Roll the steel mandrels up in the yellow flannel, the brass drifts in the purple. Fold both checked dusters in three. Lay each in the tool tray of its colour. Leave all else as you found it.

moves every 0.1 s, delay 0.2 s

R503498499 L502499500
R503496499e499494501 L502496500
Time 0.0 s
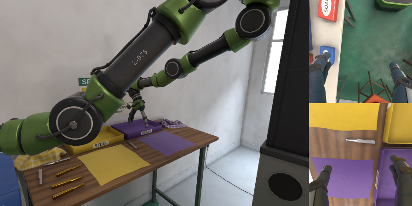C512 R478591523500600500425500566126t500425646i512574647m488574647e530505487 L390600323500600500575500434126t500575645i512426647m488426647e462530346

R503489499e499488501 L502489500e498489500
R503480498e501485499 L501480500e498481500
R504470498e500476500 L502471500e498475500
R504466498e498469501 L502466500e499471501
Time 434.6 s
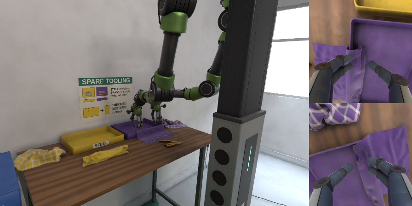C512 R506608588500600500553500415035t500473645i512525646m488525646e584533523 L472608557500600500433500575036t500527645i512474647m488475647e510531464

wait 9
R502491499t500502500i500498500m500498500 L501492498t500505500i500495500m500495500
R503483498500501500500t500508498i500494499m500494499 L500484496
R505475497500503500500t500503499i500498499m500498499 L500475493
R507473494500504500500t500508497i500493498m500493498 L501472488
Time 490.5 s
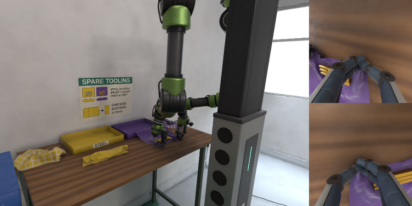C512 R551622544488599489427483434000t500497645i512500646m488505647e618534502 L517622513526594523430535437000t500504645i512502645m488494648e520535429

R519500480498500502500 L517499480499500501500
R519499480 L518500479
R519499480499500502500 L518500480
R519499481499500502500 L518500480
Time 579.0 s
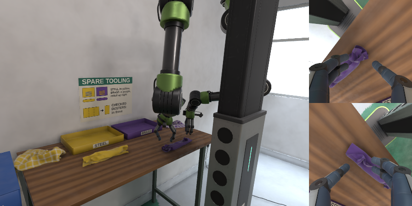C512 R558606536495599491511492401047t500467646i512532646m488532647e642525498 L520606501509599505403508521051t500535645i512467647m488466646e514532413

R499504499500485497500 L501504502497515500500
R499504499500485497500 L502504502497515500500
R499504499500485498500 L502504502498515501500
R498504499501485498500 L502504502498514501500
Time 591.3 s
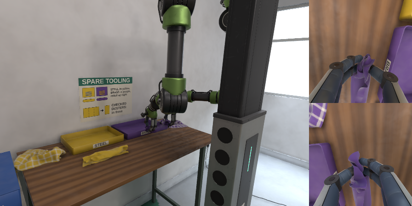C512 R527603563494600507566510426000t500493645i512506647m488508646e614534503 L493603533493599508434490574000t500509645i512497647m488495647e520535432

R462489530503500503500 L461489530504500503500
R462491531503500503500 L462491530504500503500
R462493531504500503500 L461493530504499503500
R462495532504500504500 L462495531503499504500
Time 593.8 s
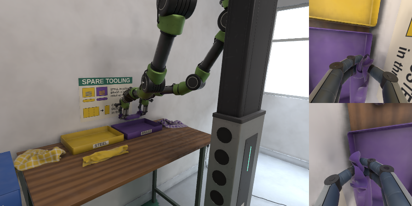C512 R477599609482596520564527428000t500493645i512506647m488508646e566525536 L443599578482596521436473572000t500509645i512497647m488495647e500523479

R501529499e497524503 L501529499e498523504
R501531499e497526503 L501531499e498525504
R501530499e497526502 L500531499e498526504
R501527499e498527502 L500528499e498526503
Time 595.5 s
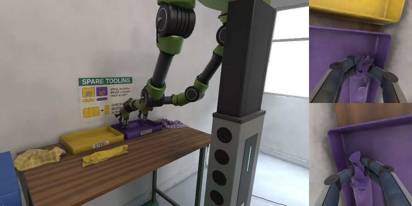C512 R477618609482596520564527428000t500493645i512506647m488508646e566543536 L443618578482596521436473572000t500509645i512497647m488495647e500541480

R501506499 L500506499
R501505499 L501505499
hold
R501502500
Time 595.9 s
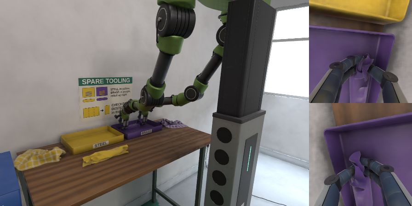C512 R477621609482596520564527428000t500493645i512506647m488507646e565542537 L443620579482596521436472572000t500509645i512497647m488495647e499541481

hold
L500501499
hold
hold
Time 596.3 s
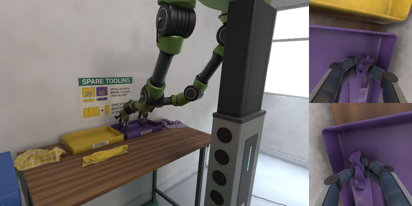C512 R477621609482596520564527428000t500493645i512506647m488507646e564542537 L443621578482596521436472572000t500509645i512497647m488495647e499540481

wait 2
Rt500521488i500483491m500486493 Lt500479488i500518490m500516491
Rt500506495i500497496m500498497 Lt500493495i500503495m500503496
R502501499t500488499i500512499m500512500 L501500498t500510500i500486499m500487500
Rt500482501i500518500m500516501 Lt500516501i500482499m500482500
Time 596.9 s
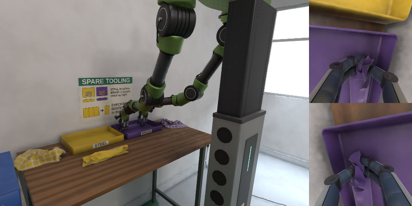C512 R477621609482596520564527428000t500493645i512506646m488508645e564542537 L443621578482596521436472572000t500509644i512496647m488494646e499540481

Rt500480502i500519501m500517502 Lt500518502i500479501m500481501
Rt500489501 Li500483501m500485501
Rt500497500i500511501m500510502 Lt500504500i500486501m500487501
Ri500509502m500509502 L502501498t500499500i500488502m500489502
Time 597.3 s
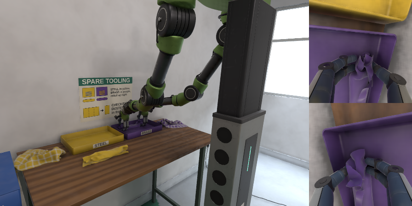C512 R477621609482596521564528428029t500474646i512521645m488520645e565542537 L443621579482596521436472572028t500526646i512481645m488480645e499540481

Ri500508502m500509502 Li500489502m500490502
R502502497t500501500i500508502m500509502 Lt500499500
R503502497i500508502m500509502 Li500491502m500491502
L503502497i500491503m500491503
Ri500508502m500509502 L503503496
R503502496i500508502 Lm500492503
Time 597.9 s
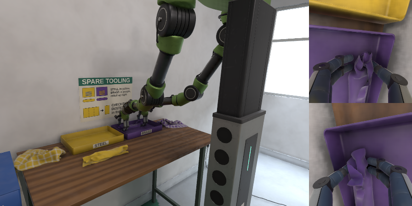C512 R477620609481596521564528428031t500475645i512523646m488523646e565542537 L443620579482596521436472572032t500525645i512476645m488476645e499540481

Ri500508503m500509503
R503503496 L503503496i500491503
L503503496
R504504496
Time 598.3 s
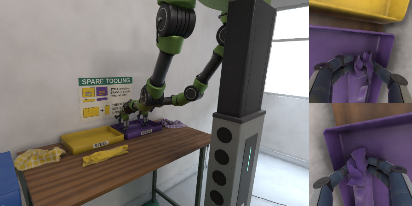C512 R477620609482596521564528428032t500475645i512524646m488524646e565542537 L443620579482596521436472572032t500525645i512476646m488476646e499541481

L503504496
hold
hold
R503499497 L503499495
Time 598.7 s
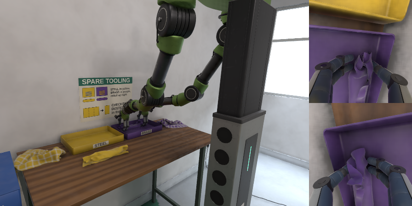C512 R477620609481596521564528428031t500475645i512523647m488523647e565543537 L443620579482596521436472572031t500525645i512477647m488476646e499541480

R504493497i500509502m500510502 L503494495
R505485497 L503486494i500490502
R506477498 L503478494
R507472498499499500500i500498499m500498499 L503472495499500500500i500500499m500502500
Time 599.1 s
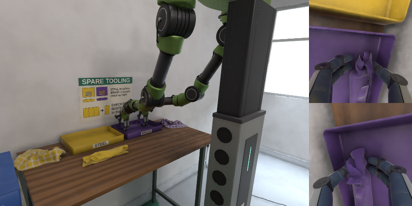C512 R478619608482596520564527428038t500475645i512530648m488530648e567543536 L444619577482596521436473572038t500525645i512470648m488470648e500542479

R508470498499499499500i500494498m500493498 L504470495499500499500i500507498m500506498
R509473498i500494498m500493498 L505473495498500499500i500508498m500507498
R508477499498500498500i500496499m500495499 L505476495498500498500
R507482499 L504481496
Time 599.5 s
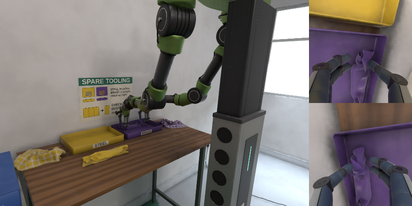C512 R480610608482596519564526428034t500475645i512526647m488526647e570545533 L445610576483596520436474572035t500525645i512473647m488474647e502544475

R506487499 L503486496
R504492499i500499500 L502492497
hold
hold
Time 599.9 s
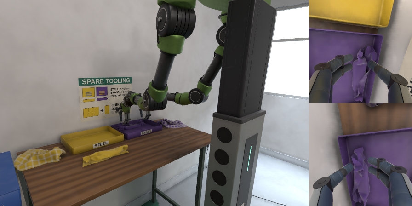C512 R482605608484597518565524428032t500475645i512524646m488524647e572546533 L446605575484597518435475572032t500525645i512476646m488475646e502545474

R501499499
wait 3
R506492498500503499500t500491500i500509500m500509500 L502498500499500499500t500509500i500492500m500492500
R511485496499506499500t500483500i500517500m500517500 L504497501t500517500i500483500m500483500
R519475494498511498500t500483500i500517500m500517500 L507495502498500498500t500524500i500476500m500476500
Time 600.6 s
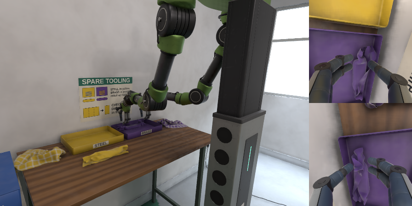C512 R482605608484597518565524428032t500475645i512524646m488524647e572546533 L446605575484597518435476572033t500525645i512475646m488475646e502545474

R525470493498514498500 L510494503497500498500t500526500i500473500m500473500
R529472494497517498500t500495500 L511493503497500497500t500524500i500476500m500476500
R530478496497518498500 L511494504497500497500
R530485498497518498500 L510495505
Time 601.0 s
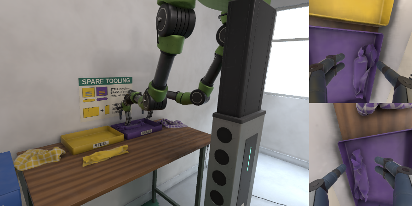C512 R488598606487598518556522420067t500457645i512541647m488541647e575548530 L448604576486598516435479573088t500553646i512448647m488448647e502544475

R530489500496518498500i500501500m500501500 L510496506498500498500
R529491502496519498500 L510498506498500498500
R529491503496519498500 L510499506498500498500
R529492503496519498500 L510500507498500498500
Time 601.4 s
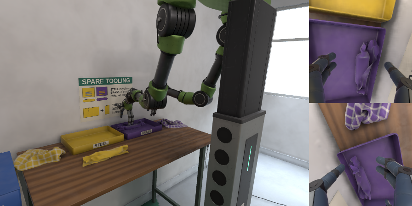C512 R499593605493599516537517409069t500456646i512543647m488543647e578549528 L451602577489599513434483573110t500564646i512437647m488437647e503543477

R529493504496519498500 L510500507
R529494505496519498500 L510500507498500498500
R530494506496519498500 L510501507
R530495506496518499500 L510502508
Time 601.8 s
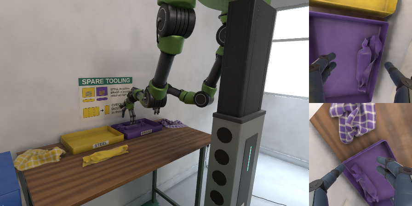C512 R507591606497599512520513403069t500456646i512543647m488543647e579549529 L454603580490599511434485574110t500564646i512437647m488437647e503542480

R530496507496518499500 L510502508499500499500
R531496507496518499500 L510502508499500499500
R531496506496518499500 L510501507499500499500
R532497506496518500500 L510502507499500499500
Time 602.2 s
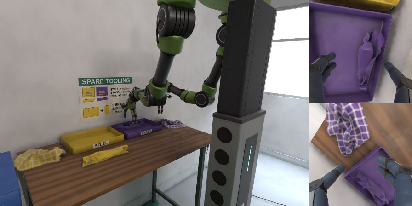C512 R516589609500600508500508400069t500456646i512543647m488543647e581549529 L457603582492599510434487574110t500564646i512437647m488437647e503540483

R532498505496518500500 L509502507499500499500
R533499504497517501500 L509502507
R534500504497517501500 L508503507
R536501503497518501500 L508503506500500499500
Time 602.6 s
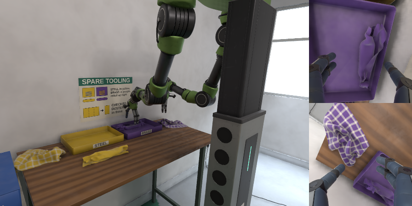C512 R527589610501600504480504402069t500456646i512543647m488543647e583550530 L460604585493599508434489574110t500564646i512437647m488437647e503539486

R536501503497518501500 L508504506
R537501503497518501500 L508504506499500499500
R537501503498518501500 L508506506
R538502503498518501500 L507506506
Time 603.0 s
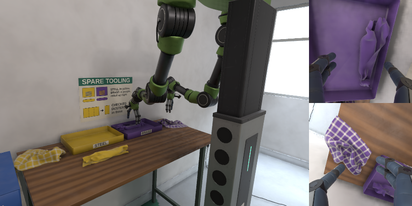C512 R538589611499600500462500408069t500456646i512543647m488543647e586551530 L463606587494599508434490574110t500564646i512437647m488437647e504537488

R538503503498519501500 L507508505
R539504503497519501500 L507508505
R539505503497518501500 L507508505
R537505502497517501500 L506508504
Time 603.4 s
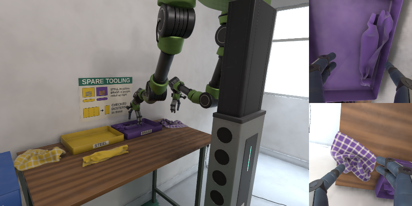C512 R550590612498600498444497417069t500456646i512543647m488543647e589551529 L465608589494600507433491574110t500564646i512437647m488437647e504535491

R532504501498515501500 L505507504
R525503500498512501500 L504505503
R518502500499509500500 L503504501
R511501499
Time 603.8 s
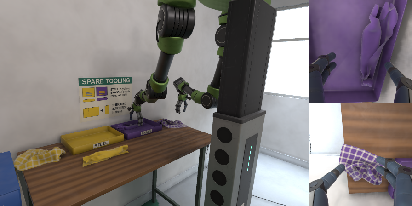C512 R562592613495600495429493430069t500456646i512543647m488543647e592552528 L467611591494600507433491574110t500564646i512437647m488437647e504533494

hold
L500499499
hold
hold
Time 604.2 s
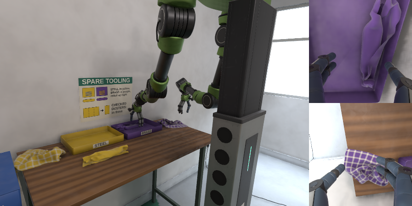C512 R565593613495600495426493434069t500456646i512543647m488543647e593552528 L468612592494600507433491574110t500564646i512437647m488437647e504533494

R500499499
hold
hold
R500498499
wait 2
L500503499
L500506499
L499511499
L499514499
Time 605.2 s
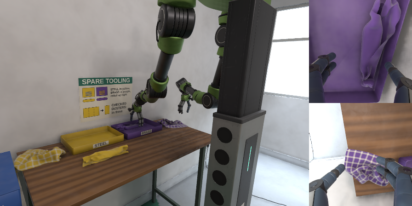C512 R565592613495600495426493434069t500456646i512543647m488543647e593552528 L468612592494600507433491574110t500564646i512437647m488437647e504532495

L497515497
L495513494
L492509491
L489506488
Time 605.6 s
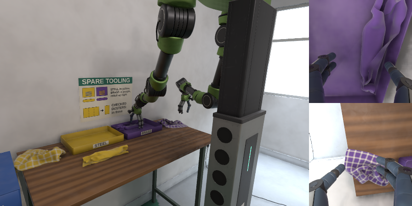C512 R565592614495600495426493434069t500456646i512543647m488543647e593552528 L467617592494600507433491574110t500564646i512437647m488437647e503530497

L487503486
L486500485
L486499485
L487500485
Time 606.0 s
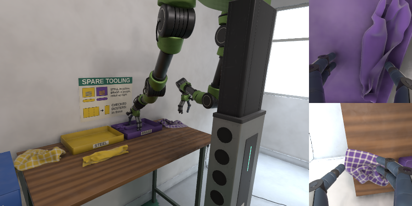C512 R565592613495600495426493434069t500456646i512543647m488543647e592552528 L464619589494600507433491574110t500564646i512437647m488437647e502532495

L486499486
L486499485
L486499485
L487499485
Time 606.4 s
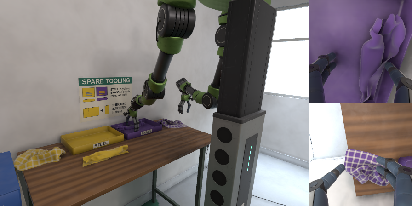C512 R565592613495600495426493434069t500456646i512543647m488543647e593552528 L459619585494600507433491574110t500564646i512437647m488437647e500535490

L487499485
L488497485
L490496484
L492496482
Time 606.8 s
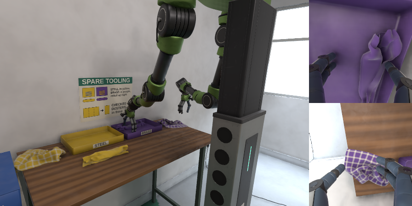C512 R565592613495600495426493434069t500456646i512543647m488543647e593552528 L455619581494600507434491574110t500564646i512437647m488437647e500537487

L496494482
L501494481
L505494482
L509496482
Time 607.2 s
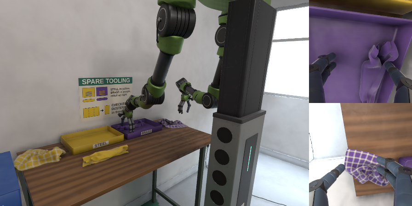C512 R565592613495600495426493434069t500456646i512543647m488543647e593552528 L452618575494600507434491574110t500564646i512437647m488437647e500541481

L511497483
L512498484
L511496485
L510494487
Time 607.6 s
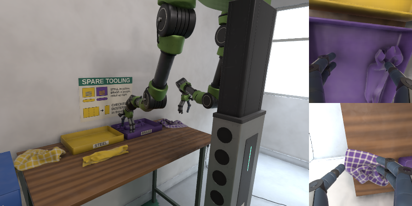C512 R565592613495600495426493434069t500456646i512543647m488543647e592552528 L455617570494600507433491574110t500564646i512437647m488437647e503545474

L508489490
L507485493
L506482495
L506482497
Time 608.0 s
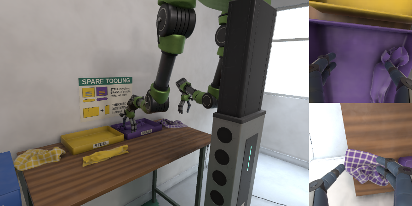C512 R565592613495600495426493434069t500456646i512543647m488543647e592552528 L457615566494600507433491574110t500564646i512437647m488437647e506547470

L505482498
L505482499
L505483500
L505484501
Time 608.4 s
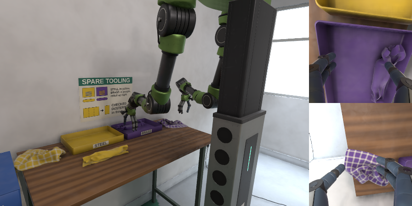C512 R565592613495600495426493434069t500456646i512543647m488543647e592552529 L459609566494600507434491574110t500564646i512437647m488437647e507548468

L504487502
L502490501
hold
hold
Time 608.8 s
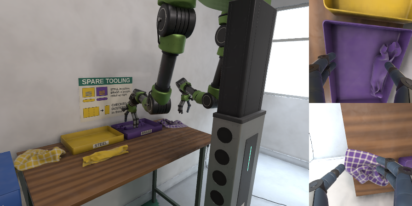C512 R565592613495600495426493434069t500456646i512543647m488543647e592552529 L461605566494600507433491574110t500564646i512437647m488437647e507548468

hold
hold
L500500503499500499500
L500501507
L499503512498500498500
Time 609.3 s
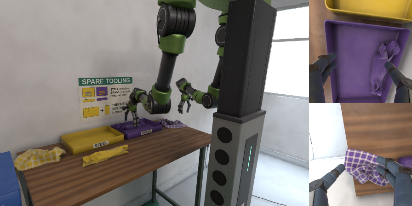C512 R565592613495600495426493434069t500456646i512543647m488543647e592552529 L461604566494600507433491574110t500564646i512437647m488437647e507547469

L499505516
L498507519498500498500
L498508519
L497508519499500499500
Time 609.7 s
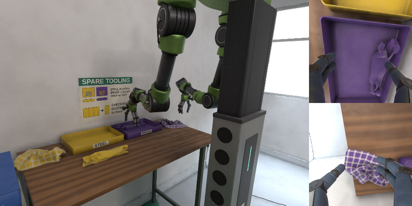C512 R565592613495600495426493434069t500456646i512543647m488543647e592552529 L460605571496600505433494574110t500564646i512437647m488437647e505545475

L497509518
L497510518
L497512518
L497513517
